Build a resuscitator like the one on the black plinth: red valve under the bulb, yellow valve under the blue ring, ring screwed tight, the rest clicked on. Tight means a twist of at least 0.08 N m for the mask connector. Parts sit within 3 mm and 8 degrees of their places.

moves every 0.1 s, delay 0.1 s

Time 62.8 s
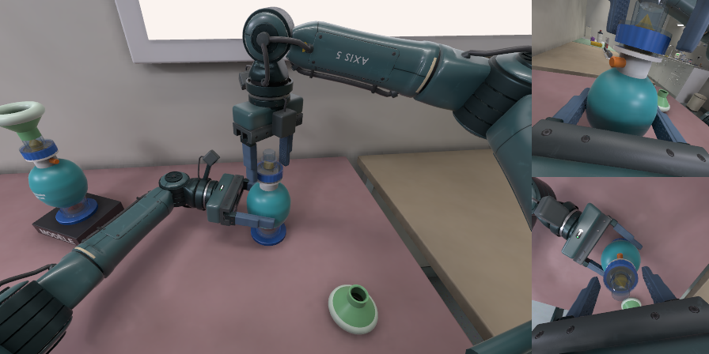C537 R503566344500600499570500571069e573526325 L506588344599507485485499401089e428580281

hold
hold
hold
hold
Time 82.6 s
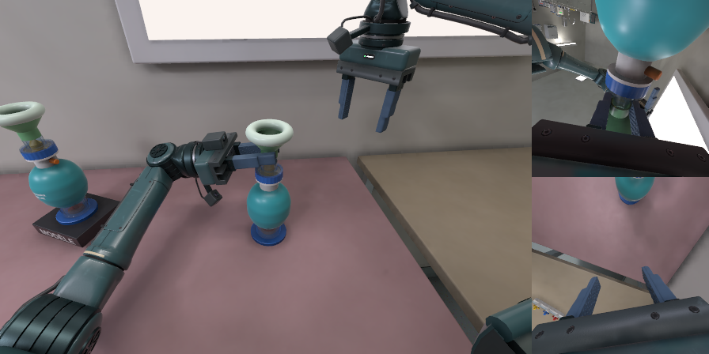C537 R545550358500600499434500575069e597511308 L505556344597480486515500599029e437585280

L500503500
L500503500
L500504500501500501500
L500506500
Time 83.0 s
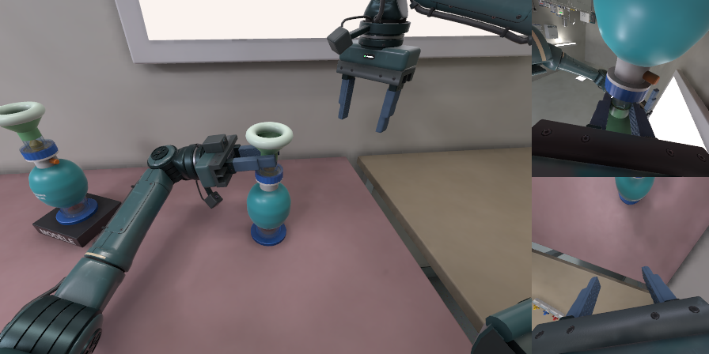C537 R545550358500600500434500575069e597511308 L505557344597480486515500599029e437585280

L500507500500500501500
L500500501
L500500501
hold
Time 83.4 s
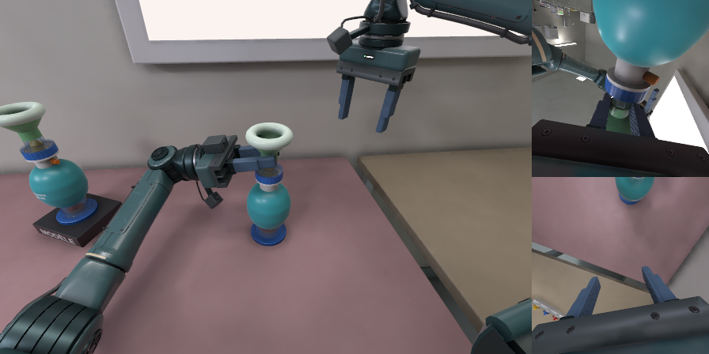C537 R545550358500600500434500575069e597512308 L505557344597480485515500599029e437585280

hold
hold
hold
L500500500500500500523
hold
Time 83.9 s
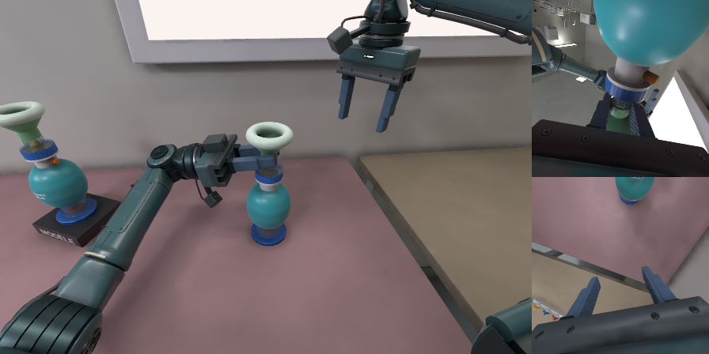C537 R545550358500600499434500575069e597511308 L505557344597481485515500599029e437585280

hold
L500500500
hold
hold
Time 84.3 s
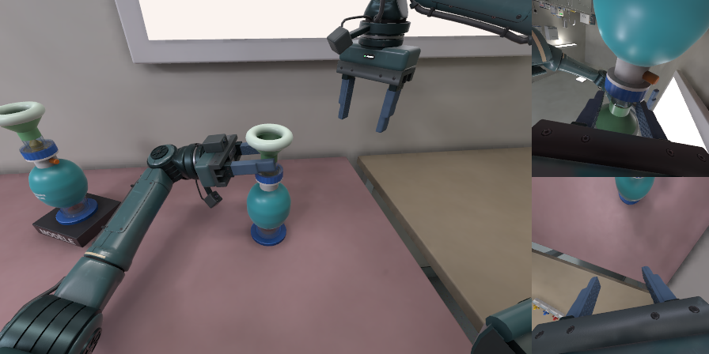C537 R545550358500600499434500575069e597511308 L505557344597481485515500599052e437585280

L496500501
L485500503501500502500
L473500505501500505500
L465497506501500507500
L466491506501500508500
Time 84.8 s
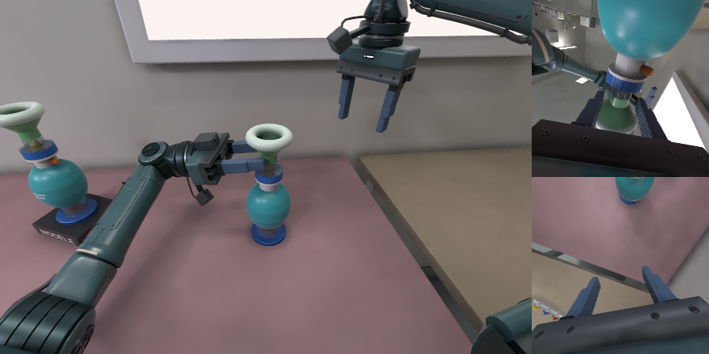C537 R545550358500600499434500575069e597511308 L499557345598484485515499599052e433584281

L477478504502500509500
L491467501502500510500
L503463499502500510500
L512469498502500510500
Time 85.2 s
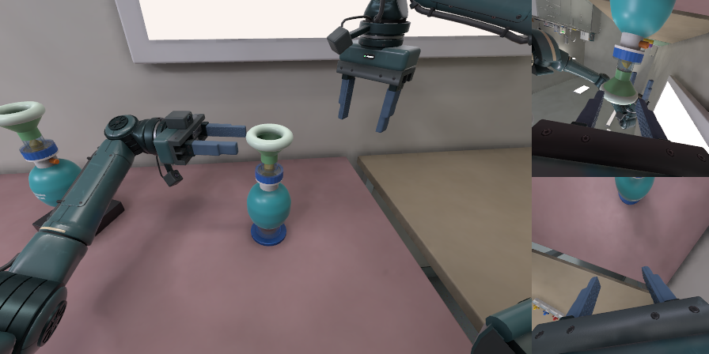C537 R545550358500600499434500575069e597511308 L489549346599497485515499599052e427575283

L524484496501500508500e503484507
L530499495501500506500
L525509496
L516511497501500502500
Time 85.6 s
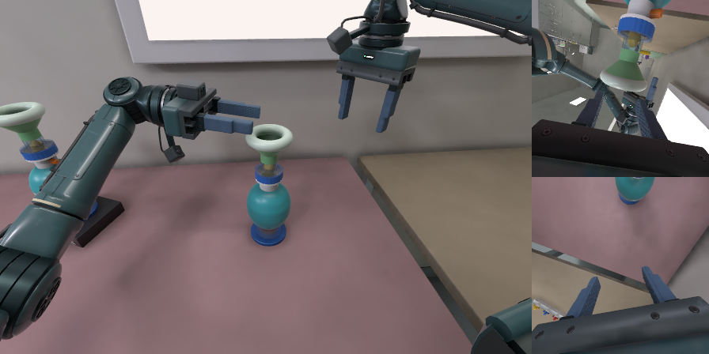C537 R545550358500600499434500575069e597511308 L497541345598509485515499599052e427568286

L507509499
L502506500500500501500
L500508501500500502500
L500510501
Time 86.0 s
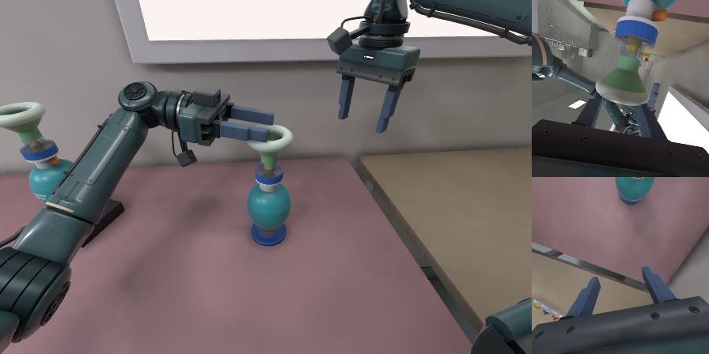C537 R545550358500600500434500575069e597512308 L502544344598511485515499599052e429570287

L500512501500500503500
L500513501
hold
L499513502
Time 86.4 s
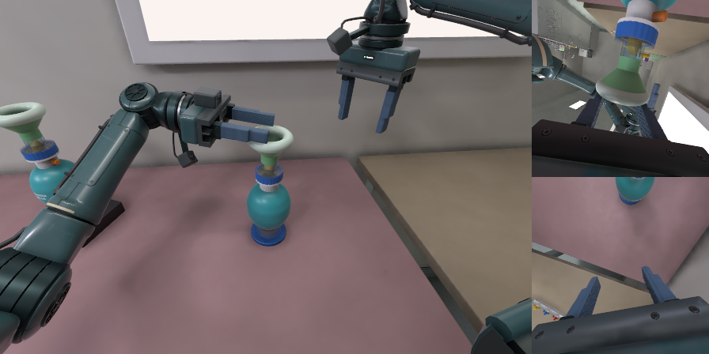C537 R545550358500600500434500575069e597512308 L502544344598511485515498599052e429570287

hold
hold
L500503501500500502500
L498494501500500500500
L489490502
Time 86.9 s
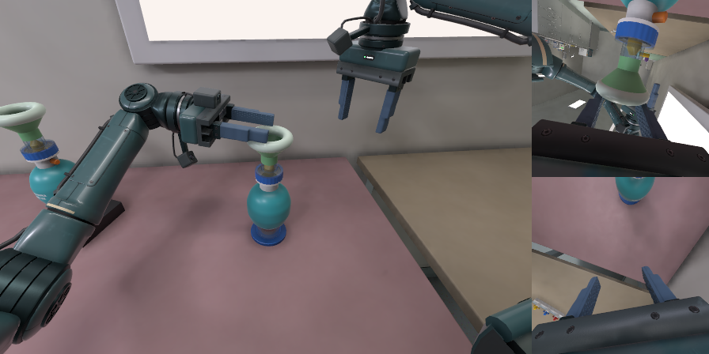C537 R545550358500600499434500575069e597512308 L502544344598510485515499599052e429570286

L477489503
L462487506
L453482509
L451474509
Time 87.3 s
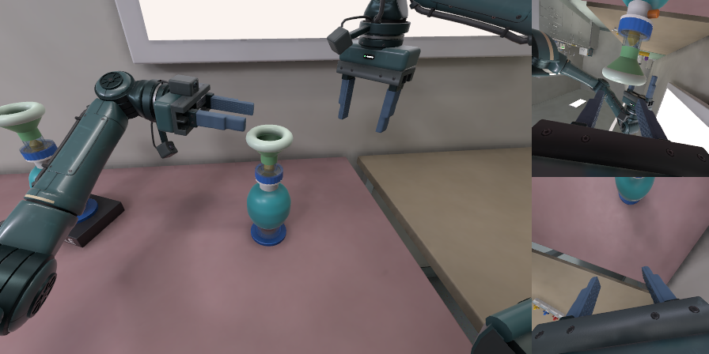C537 R545550358500600499434500575069e597511308 L490539346598510485515498599052e426567287

L457469507
L468472505
L479481504
L490491502
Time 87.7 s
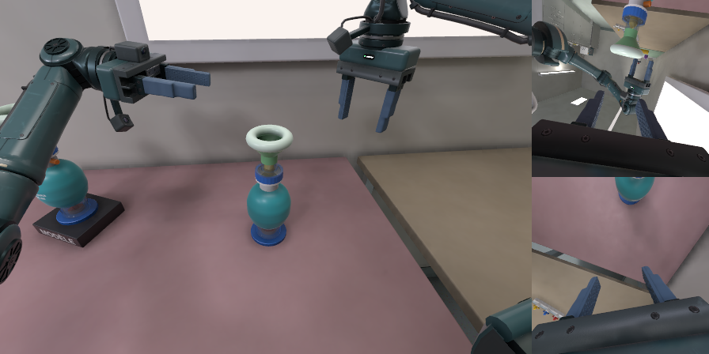C537 R545550358500600500434500575069e597511308 L474527348598510485515498599052e421555288

hold
L500500500
hold
hold
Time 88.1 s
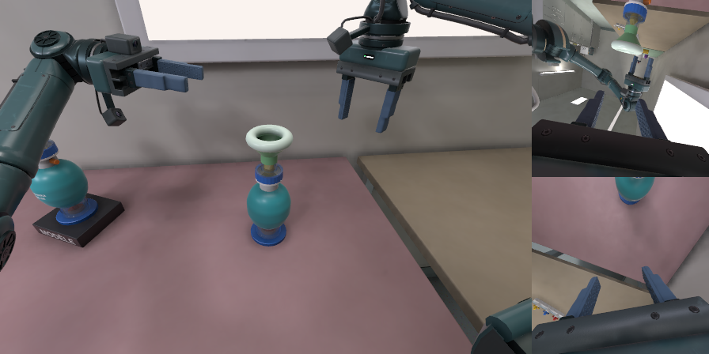C537 R545550358500600499434500575069e597511308 L473526348598510485515498599052e421552288

hold
hold
hold
hold
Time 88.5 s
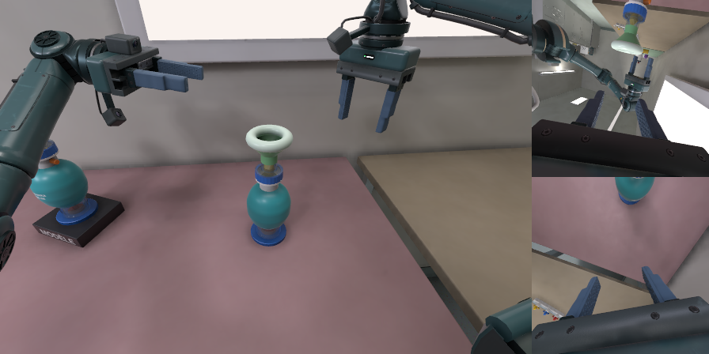C537 R545550358500600499434500575069e597512308 L473526348598510485515498599052e421552288

hold
hold
hold
hold
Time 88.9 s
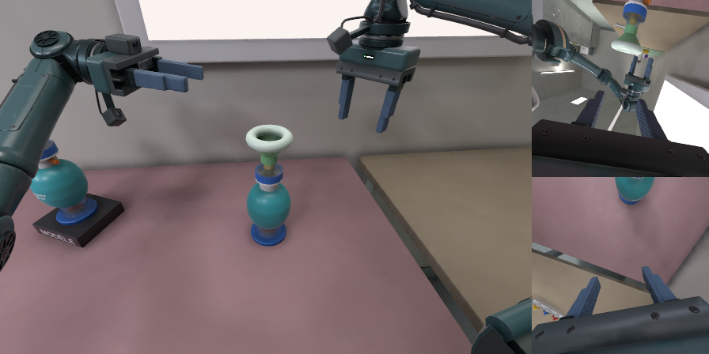C537 R545550358500600499434500575069e597511308 L473526348598510485515498599052e421552288

done
